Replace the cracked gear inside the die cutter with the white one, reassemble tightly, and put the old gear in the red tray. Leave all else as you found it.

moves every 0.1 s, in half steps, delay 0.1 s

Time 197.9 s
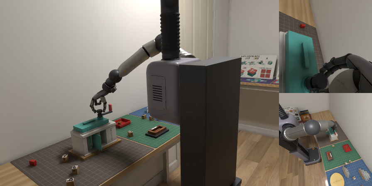C513 R447592537500600500400500502030t513518605i520560605m505561605r492534555e534509540

R500498498500510500500t500499500i500496500m500495500
R498498496500512500500t500499500i500501500m500495500
R500500496500528498500t501505499i499499500m500499500e472462464
R502500496500546498500t501512497i499497499m500498498r500500498e470464464
R502500498500560498500t501513497i499495499m500496498e479480477
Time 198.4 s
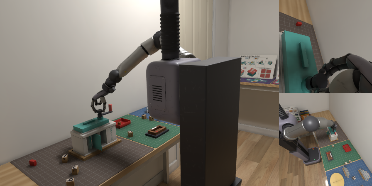C513 R447592537500600500401500511026t512519605i520559605m505557606r492534555e531505537

R500498498502570500500t501509498r500500497
R500498500502590502500t502509498i499494499m500493498
R500498500502614502500t502510498r500500498
R500498500502636502500r500500498
R500498500502646502500t501512497i499494498r500500498
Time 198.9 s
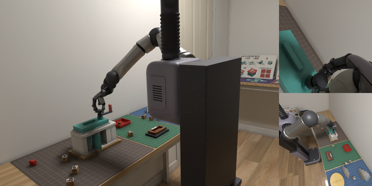C513 R447592537501600500418501558024t512521604i520558605m506557605r492534552e525502532

R500498498502650502500t501514496i499494498r500500498
R502498498502650500500r500500498
R502498498500650500500t502515496r500501498
R502498498500650500500
R502498498500650500500
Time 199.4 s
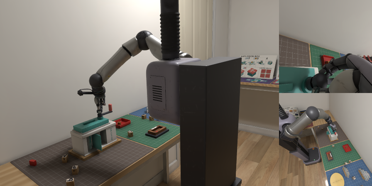C513 R447592536500600500504500600024t512520604i520557605m506556605r492534549e509506522

R502498498500650500500
R502498498500650500500i500495499r500501499
R502498496500646500500
R502498496500614500500
hold
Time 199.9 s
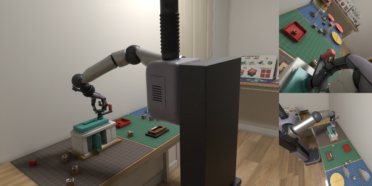C513 R447592536500600500587500550023t511521604i520557605m506557605r492535547e497522516

hold
R504498498500510500500
hold
hold
R504498500500498500500t502513497i499496499m499495498
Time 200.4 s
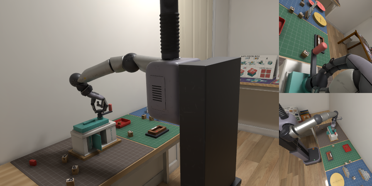C513 R447592536500600500598500521023t512521604i520557605m506557605r492536547e495529515

R502498500500488500500t501505499i500498499m500498499
R502498500500448500500t500499500i500501500m500501500
R502498500500406500500t500498500i500502500m500502500
R502498500500370500500t500497500i500503500m500503500
R502498500500354500500t499497500i500504500m500504500
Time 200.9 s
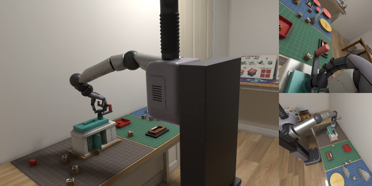C513 R447592536500600500591500541027t513519604i520558605m506558605r492536547e496525516

R502498498500350500500t500496500i500504500m500505500r500499503
R502496496500348500500i500503500m500504500r500498505
R502496496498348498500i500502500m500503500r500498505e574426535
R501498494498348498500r500499505
R501498494500348498500t500501500
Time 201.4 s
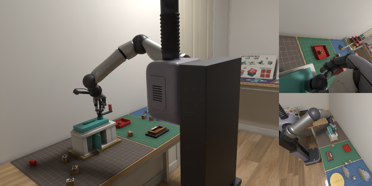C513 R447592537500600500515500599036t512514604i520563605m506563605r492534551e508508522

R501500494500348500500t500501500r500500503
R501500494500348500500
R501500494498352500500
R500500496498372500500e555494529
R500498498500398502500
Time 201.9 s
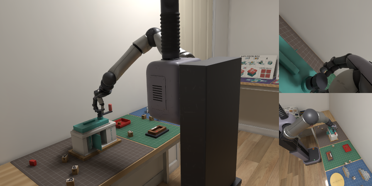C513 R447592536501600500423501564036t513515604i520563605m506564605r492533555e524502532

R498496500500418504500e529512524
R496496500500428504500e544552552
R496496500500442502500
R500498502
hold
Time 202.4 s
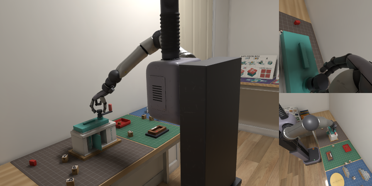C513 R447592536500600500400500509036t513515604i520563605m506564605r492533556e532506538

hold
hold
hold
Rt500501500
R500500498500502500500t500505500i499496500m500495500
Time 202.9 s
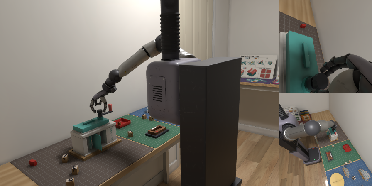C513 R447592536500600500400500501036t513515604i520563605m506564605r492533556e534510541

R498498498500506500500
R498498498502508500500t500505500i500496500
R498498498502508500500t500504500i500496500m500495500
R500498496502510500500t500499500m500495500
R500500496500512500500t500499500i500496501
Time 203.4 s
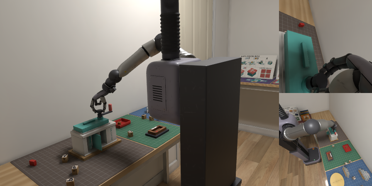C513 R447592537500600500400500505027t513519605i520559605m505559605r492533556e533508540

R500500496500528500500t500505499i500499500m500499499e479468473
R502500498500546500500t501514497i499496499m500496498r500501498e481476478
R502498498500562500500t502521494i499493497m499492496r500500497
R500498498500578500500t503521493i499491497m499490496
R498498500500592502500t503520494i499489497m499488496r500500498
